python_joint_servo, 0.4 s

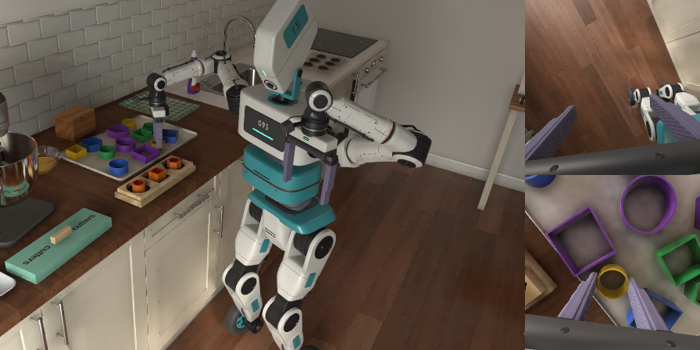R joints 74 119 -80 119 95 -83 24, 220 -540 39, 0 0 -100, -40 -92 0, 53. L joints 165 65 -127 105 -54 115 -142, 320 360 311, 0 0 -100, 0 -100 0, 128. Torso joints 380. Base. Camera 1234 1130 1017, -61 -62 -50, -74 66 8
right.servo_j([1.292, 2.078, -1.401, 2.079, 1.653, -1.441, 0.415])
right.gripper.move(0.053)
left.servo_j([2.876, 1.128, -2.212, 1.833, -0.936, 2.000, -2.470])
left.gripper.move(0.128)
torso.move(0.380)
base.move(0.000, 0.000, 0.000)

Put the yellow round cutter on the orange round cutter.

right.servo_j([1.294, 2.032, -1.200, 2.087, 1.736, -1.614, 0.556])
right.gripper.move(0.045)
left.servo_j([2.874, 1.127, -2.213, 1.832, -0.937, 1.998, -2.472])
